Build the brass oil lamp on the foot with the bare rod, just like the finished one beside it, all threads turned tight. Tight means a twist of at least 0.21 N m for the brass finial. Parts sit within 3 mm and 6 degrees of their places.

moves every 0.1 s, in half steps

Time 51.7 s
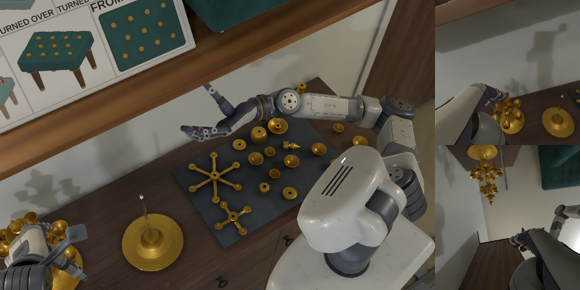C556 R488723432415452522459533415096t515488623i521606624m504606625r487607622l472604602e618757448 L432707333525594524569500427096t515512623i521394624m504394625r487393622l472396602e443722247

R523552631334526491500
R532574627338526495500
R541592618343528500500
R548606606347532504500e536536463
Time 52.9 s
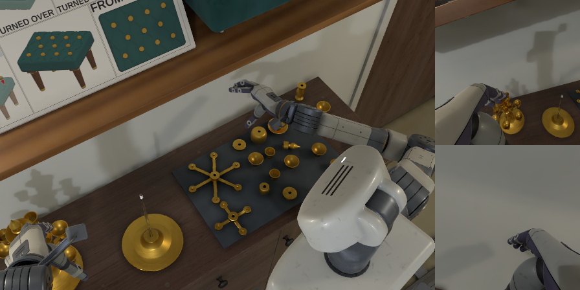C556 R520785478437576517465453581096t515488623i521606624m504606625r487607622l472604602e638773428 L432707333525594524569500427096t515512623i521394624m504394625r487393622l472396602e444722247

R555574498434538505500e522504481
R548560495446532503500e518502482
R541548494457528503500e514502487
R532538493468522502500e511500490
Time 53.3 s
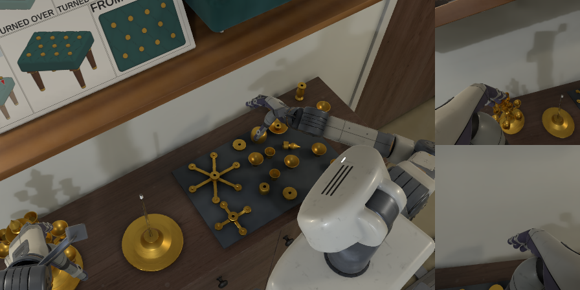C556 R530798476436577500487489599096t515488623i521606624m504606625r487607622l472604602e642773425 L432707333525594524569500427096t515512623i521394624m504394625r487393622l472396602e444722247

R522528494478516500500
R512514497487508500500
hold
R502502499
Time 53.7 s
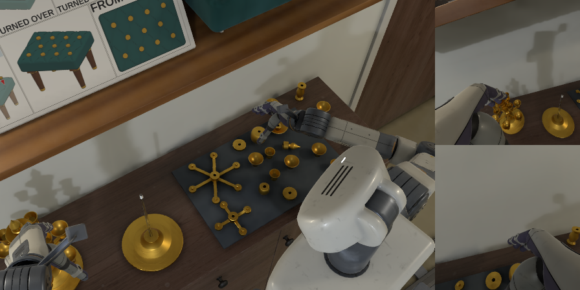C556 R533801475436576497495500600096t515488623i521606624m504606625r487607622l472604602e643773424 L432707333525594524569500427096t515512623i521394624m504394625r487393622l472396602e443722247

hold
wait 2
Rm500499500
Ri498500500m500485500r500492501l500499501
Ri496500500m500453485r500462496l502480507
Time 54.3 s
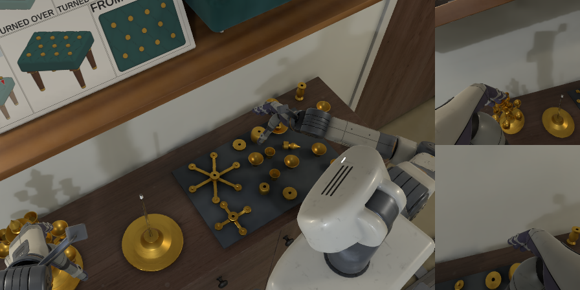C556 R533802475436576497495500600096t515488623i521606624m504603625r488605622l472604602e643773424 L432707333525594524569500427096t515512623i521394624m504394625r487393622l472396602e443722247

Ri495500500m501445465r502437471l505448499
Rm502457453r502446450l507437471
Ri498500500m502482464r502473451l505458452
Rr501495472
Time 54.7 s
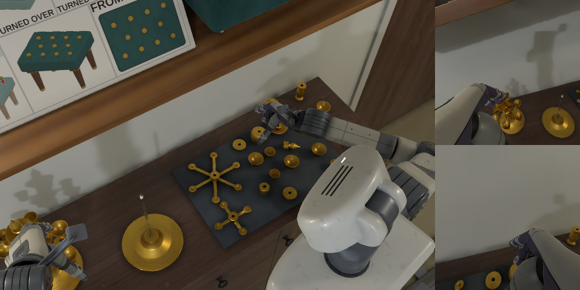C556 R533802475436576497495500600072t515488623i516604624m506545580r489540576l479538579e643773424 L432707333525594524569500427096t515512623i521394624m504394625r487393622l472396602e443722247

Rm501499494l500500484
Rl501500498
R500504504501500497500t500511501i500489501r500500499l501500497
R503510510501500493500r500500499
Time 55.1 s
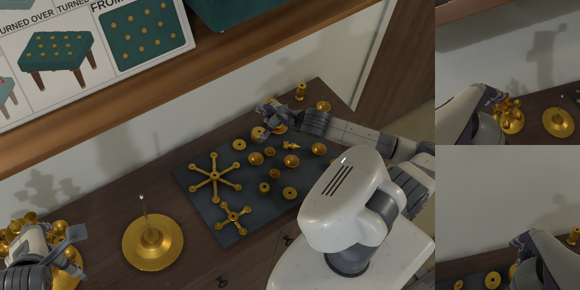C556 R533802476437577497495500600063t515493624i516599625m507544574r490540567l479539561e643773424 L432707333525594524569500427096t515512623i521394624m504394625r487393622l472396602e443722247

R504524522501500484500t500514501i500486501
R508538536501502475500t500504501i500496501
R509552542501502471500t500516501i500484501m500500498r500501498l500501498
R508560540501500471500t500504500i500497500m499500500r500501500l500501500
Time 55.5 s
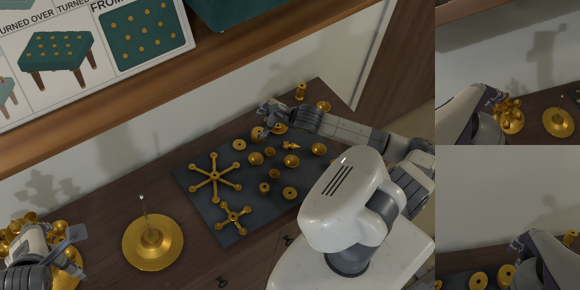C556 R535810482450586498495500600042t515507625i516585626m507544573r490540565l479539559e639774427 L432707333525594524569500427096t515512623i521394624m504394625r487393622l472396602e443722247

R506560531500500478500t500516499i500485499m500500498r500500498l500500499
R503550516t500497499i500505499m500500501r500500501l500500501
R502536504
Rr500500501l500500501
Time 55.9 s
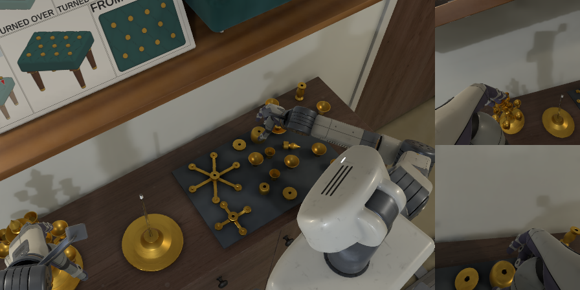C556 R536819486456590498495500600042t515508625i515586625m506544574r490540566l479539559e635777428 L432707333525594524569500427096t515512623i521394624m504394625r487393622l472396602e443722247

hold
hold
R502510499
R503522501499500498500
R503532501
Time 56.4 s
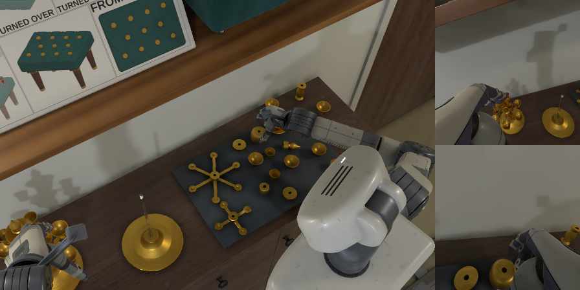C556 R536821485456590498495500600045t515506624i516588625m506544574r490540566l478539560e634777427 L432707333525594524569500427096t515512623i521394624m504394625r487393622l472396602e443722247

R501532502
R500530500
R500524500
R499516498
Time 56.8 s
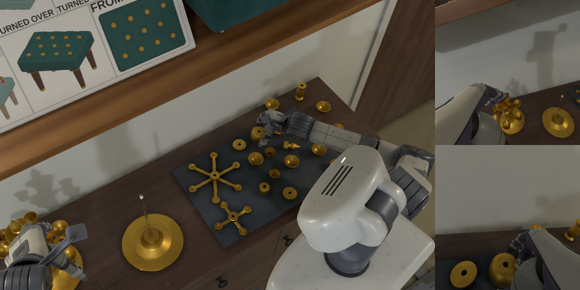C556 R536827486457590498495500600045t515506624i516588625m506544574r490540566l478539560e633780425 L432707333525594524569500427096t515512623i521394624m504394625r487393622l472396602e443722247

R500510500
R502506499
Re502494504
R500504500
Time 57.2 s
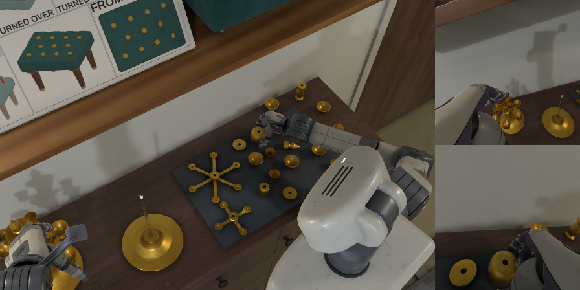C556 R536828485457590498495500600045t515506624i516588625m506544574r490540566l478539560e633780425 L432707333525594524569500427096t515512623i521394624m504394625r487393622l472396602e443722247

Rt500506500i500494500
hold
hold
Rt500504500i500495500
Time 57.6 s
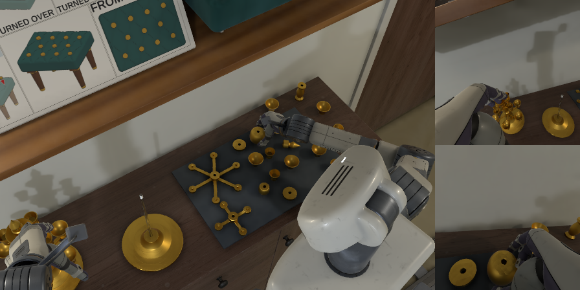C556 R536829486457590498495500600037t515511624i516582625m506544574r490540566l478539560e633779426 L432707333525594524569500427096t515512623i521394624m504394625r487393622l472396602e444722247

Rt500503500i500495500
Rt500503500i500495500
Rt500503500i499495500
Rt500504500i500495500
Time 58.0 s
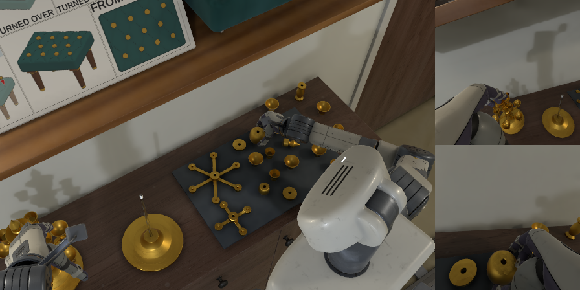C556 R536829485457590498495500600032t515514624i515578625m506544574r490540566l478539560e633779426 L432707333525594524569500427096t515512623i521394624m504394625r487393622l472396602e443722247

Rt501518497i501483497m500500498r500500498l501500498
Rt502530493i503472492m500500497r500500497
R500498500t503534491i504468490m500500497l501500497
R500486500t503536490i505466489m500500497r500500497
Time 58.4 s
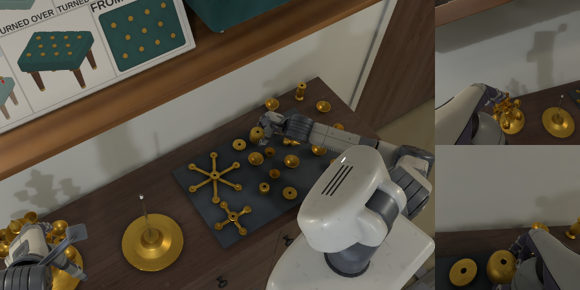C556 R536829485457590498495500600029t515516624i514576625m506544571r490540564l479539558e633779426 L432707333525594524569500427096t515512623i521394624m504394625r487393622l472396602e443722247

R499472498m500500497r500500497l501500497
R492452493500496500500m500500497
R481436483500492500500m500500497r500500497l500500498
R460428463501482502500m500500497l500500498
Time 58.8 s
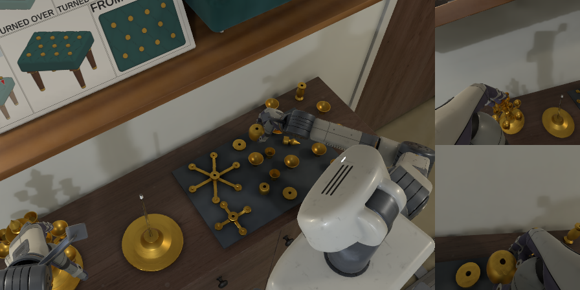C556 R535821484457590497493500600029t514516624i515576625m506544568r490540560l479539555e634777427 L432707333525594524569500427096t515512623i521394624m504394625r487393622l472396602e443722247

R442434443500476500500
R429440430500470500500m500500497r500501497l500501498
R424440425500468500500
R425440427500468500500e457500525
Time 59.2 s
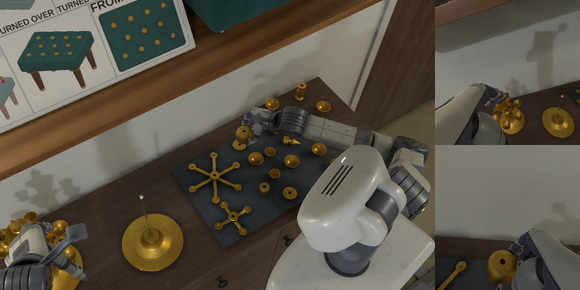C556 R522809472458590489475500597029t514516624i515576625m506544564r490541557l479540552e629777431 L432707333525594524569500427096t515512623i521394624m504394625r487393622l472396602e443722247

R424440425500468500500m500501498r499501499l500501499e448500525
R424440425498468501500e441502524
R423440426498468501500e433504523
R423440428498468501500r500502499l500501499
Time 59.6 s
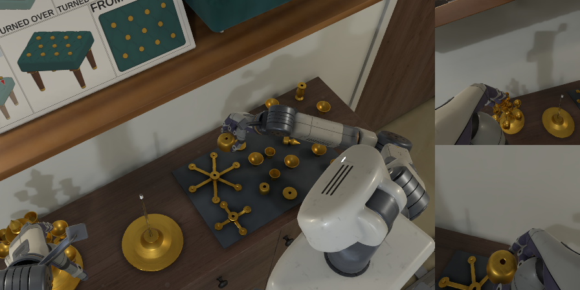C556 R507798457462590480455500589029t514516624i515576625m506545563r490541557l478541551e617777436 L432707333525594524569500427096t515512623i521394624m504394625r487393622l472396602e444721247

R423440428500468500500
R424440425500468500500
R424440423500468500500
R425442427498470501500
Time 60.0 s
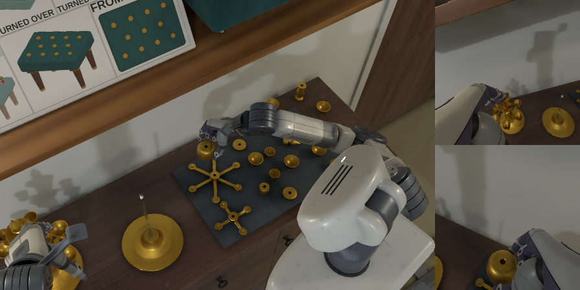C556 R493786442467590473437500578029t514516624i515576625m506545562r490543556l478542551e601777439 L432707333525594523569500427096t515512623i521394624m504394625r487393622l472396602e443721247

R423440428498470501500
R423440428500470500500
R424440425501468502500
R424442425499468503500
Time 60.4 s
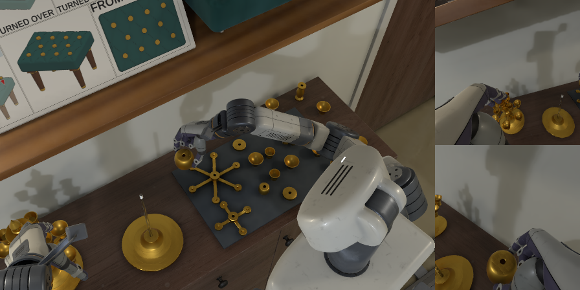C556 R478775427473590466422500563029t514516624i515576625m506545562r490543556l478542551e581774441 L432707333525594523569500427096t515512623i521394624m504394625r487393622l472396602e443721247

R424442425498468501500
R423440426500470500500
R423438426500470500500
R426442429500470500500
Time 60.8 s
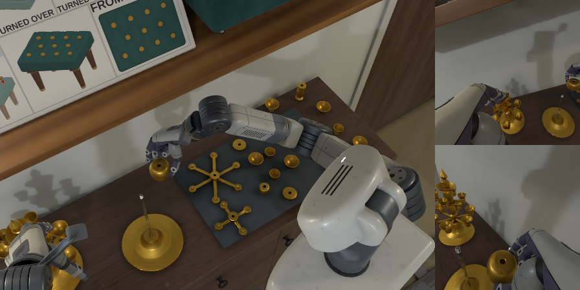C556 R463764413481590461411501545029t514516624i515576625m506545562r490543556l478542551e561767438 L432707333525594523569500427096t515512623i521394624m504394625r487393622l472396602e443721247

R432446433498472501500e417450480
R449458449498478501500
R467470467499486503500
R486486485501494502500
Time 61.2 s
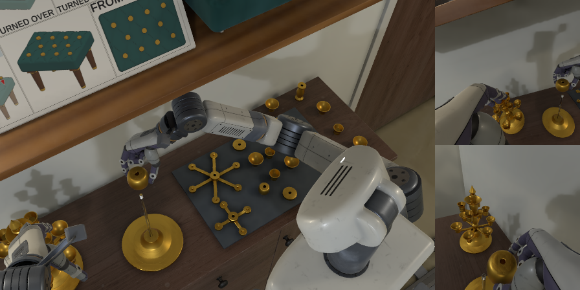C556 R452756402488590458405501530029t514516624i515576625m506545562r490543556l478542551e548759435 L432707333525594524569500427096t515512623i521394624m504394625r487393622l472396602e444721247

R496494495
hold
hold
hold
R504498494
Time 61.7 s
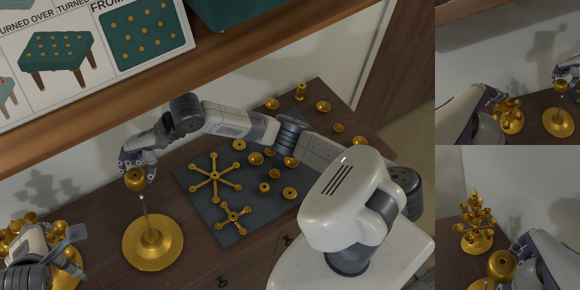C556 R452755401487590458404500530029t514516624i515576625m506545562r490543556l478542551e547758434 L432707333525594524569500427096t515512623i521394624m504394625r487393622l472396602e444721247

R507498486498500501500
R512500474496500502500
R515500466496500502500
R513506472
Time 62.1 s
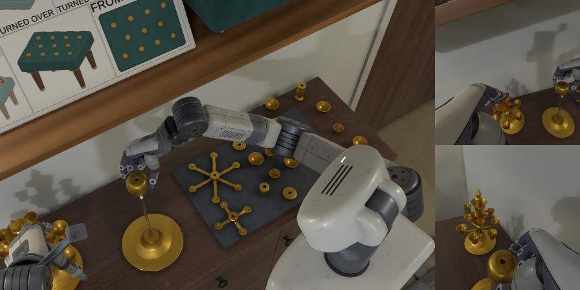C556 R453755397487589457405500530029t514516624i515576625m506545562r490543556l478542551e548760434 L432707333525594524569500427096t515512623i521394624m504394625r487393622l472396602e444721247

R509510482498500501500
R504514494
R502512499
R500510500
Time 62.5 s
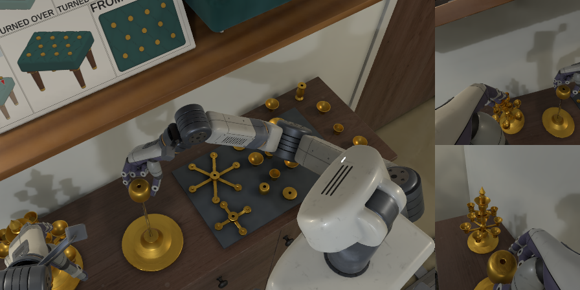C556 R454758395486589456405500530029t514516624i515576625m506545562r490543556l478542551e549763433 L432707333525594524569500427096t515512623i521394624m504394625r487393622l472396602e444721247

R500506500
R500502500
hold
hold
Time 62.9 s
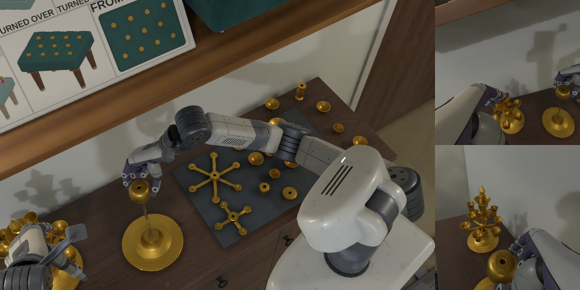C556 R454759395486589456405500530029t514516624i515576625m506545562r490543556l478542551e549763433 L432707333525594524569500427096t515512623i521394624m504394625r487393622l472396602e444721247

R500512500
R502528499
R502556499
R501576502
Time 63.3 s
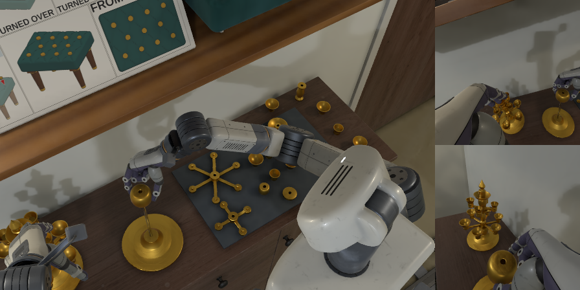C556 R454766394486589456405500530029t514516624i515576625m506545562r490543556l478542551e551766432 L432707333525594524569500427096t515512623i521394624m504394625r487393622l472396602e444721247

R500594500
R500600500
R502600499
R502598499
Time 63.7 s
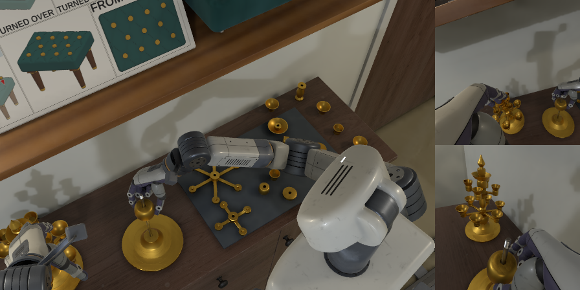C556 R454785395486589456404500530029t514516624i515576625m506545562r490543556l478542551e557776429 L432707333525594524569500427096t515512623i521394624m504394625r487393622l472396602e444721247

R502600499
R502602499
R502600499
R502598499
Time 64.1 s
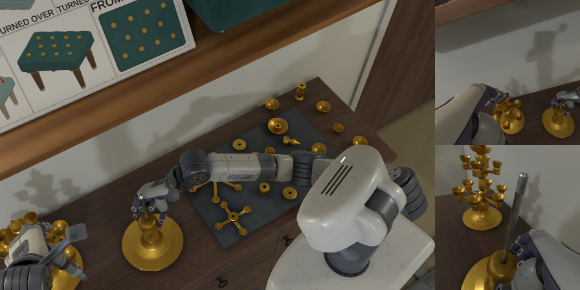C556 R454805395486589456404500530029t514517624i515576625m506545562r490543556l478542551e563783425 L432707333525594524569500427096t515512623i521394624m504394625r487393622l472396602e444721247

R502586499e519524484
R502568499e513516489
R500540500
R500522500
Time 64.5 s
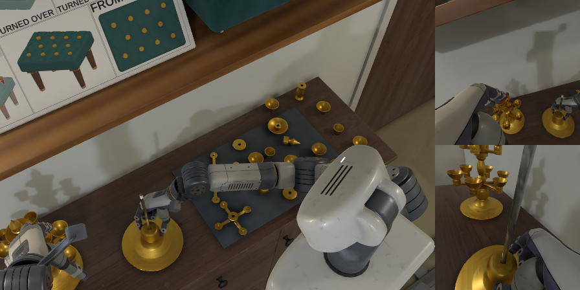C556 R454818395486589456405500530029t514517624i515576625m506545562r490543556l478542551e566787422 L432707333525594524569500427096t515512623i521394624m504394625r487393622l472396602e443722247

hold
hold
hold
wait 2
R502496499
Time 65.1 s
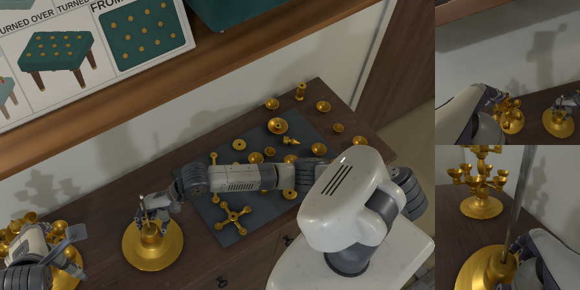C556 R454818395486589456405500530029t514517624i515576625m506545562r490543556l478542551e566788422 L432707333525594524569500427096t515512623i521394624m504394625r487393622l472396602e443722247

hold
hold
hold
Rt502518497i503482497
Rt500499500i500499500
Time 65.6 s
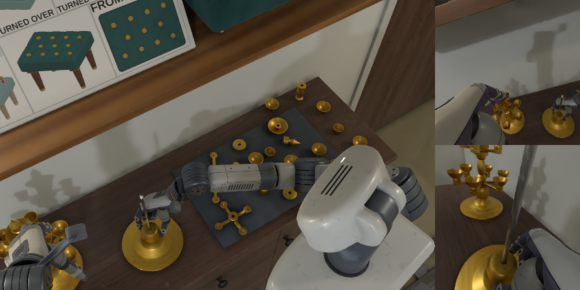C556 R455818394486589456405500530029t514516624i515576625m506545562r490543556l478542551e566787422 L432707333525594524569500427096t515512623i521394624m504394625r487393622l472396602e443722247

Rt500498500i500502500
Rt500496500i499503500
Rt501490500i500509500m500499503r500499502l500499501
R500500500t501489500i500513500m500499507r500497503l501497503
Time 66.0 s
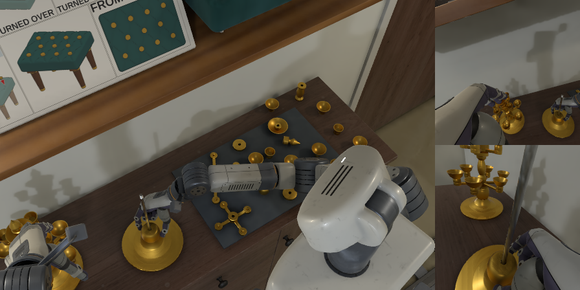C556 R455818394486589456405500530036t514511624i514581625m506545563r490543556l478542551e566787422 L432707333525594524569500427096t515512623i521394624m504394625r487393622l472396602e443722247

Rt501493500i501508500m500498507r500499505l500499504
Rt501498500i501502500m500499507r500499503l501498504
R502496504t500501500m500500505r500501505l501499506
R503488512t500501500r500499505
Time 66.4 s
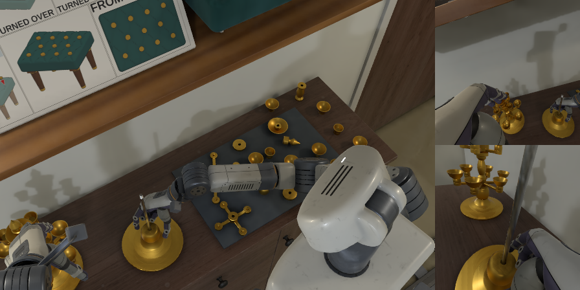C556 R455817394486589456405500530046t515505624i515589625m506543572r490541561l479539556e566787422 L432707333525594524569500427096t515512623i521394624m504394625r487393622l472396602e443722247

R510478526t500501500i500499500m500501502r500499505
R517468541
R533472560t500504500i500495500m500500501
R551484575
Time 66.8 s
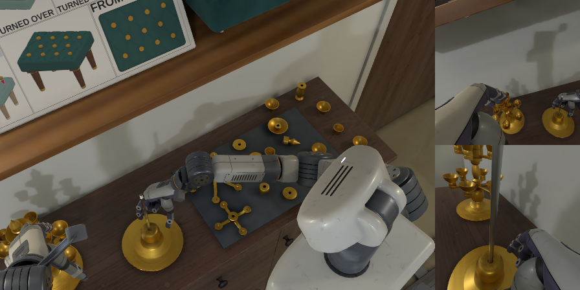C556 R458812402486589456405500530044t515506624i515587626m506544574r490540566l479539559e569785427 L432707333525594524569500427096t515512623i521394624m504394625r487393622l472396602e444722247

R567498585t500504500i500496500
R571504588t500503500i500497500
R573506592t501512499i501488499m500500498r500500498l500501498
R573506592t500503500i500496500m499500500r500501500l500501500
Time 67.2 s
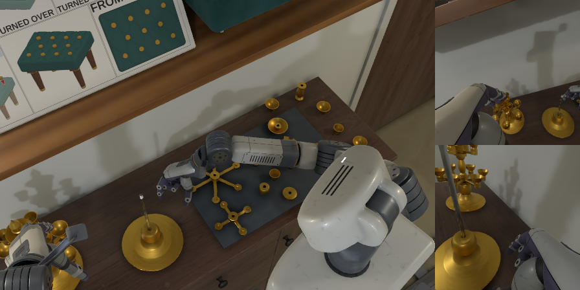C556 R471813419486589456405500530035t515512624i516580625m506544574r490540566l479539559e583783434 L432707333525594524569500427096t515512623i521394624m504394625r487393622l472396602e444722247

R574506591502500499500t500499500i500503500m500500501r500500501l500500501
R573506587i499507500m500500501r500500501
R572504590
R573504592
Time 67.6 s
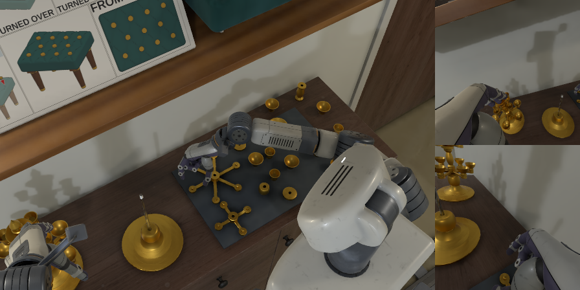C556 R486814437486589457405500530036t515512624i515582625m506543574r490540566l479539560e597779438 L432707333525594524569500427096t515512623i521394624m504394625r487393622l472396602e444722247

R572506590
R572506590e550472516
R573506592
R573504592502498499500
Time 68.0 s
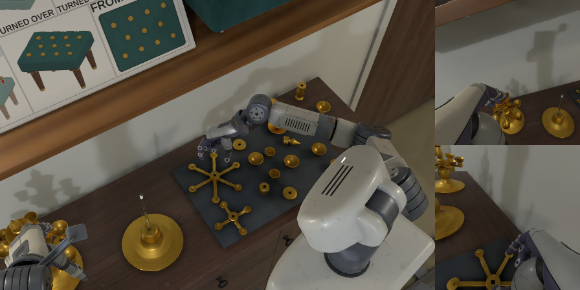C556 R500815454486589457405500530037t515511624i515583625m506544574r490540566l479539560e607774441 L432707333525594524569500427096t515512623i521394624m504394625r487393622l472396602e444722247

R574506589
R574504589
R569510584
R559518572
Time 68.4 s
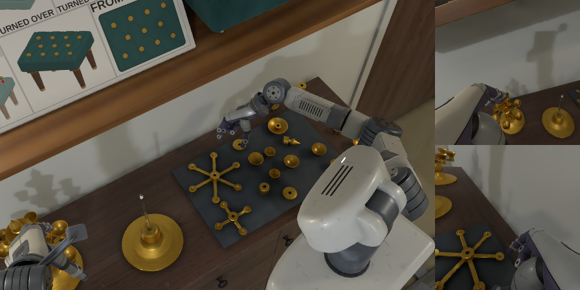C556 R514816472487590458404500529037t515511624i515583625m506544574r490540566l479539560e612771442 L432707333525594524569500427096t515512623i521394624m504394625r487393622l472396602e443722247

R542528551
R519534526
R506530508
R500518500
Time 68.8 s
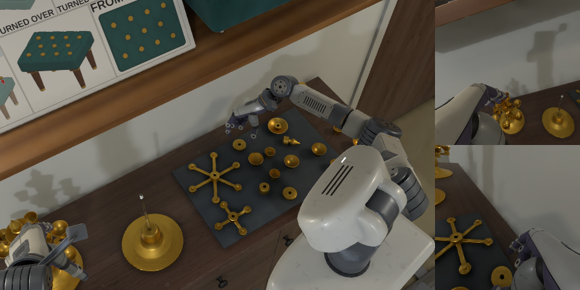C556 R520822479487590458404500529037t515511624i515583625m506544574r490540566l479539560e611772442 L432707333525594524569500427096t515512623i521394624m504394625r487393622l472396602e443722247

hold
hold
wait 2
R500502500
hold
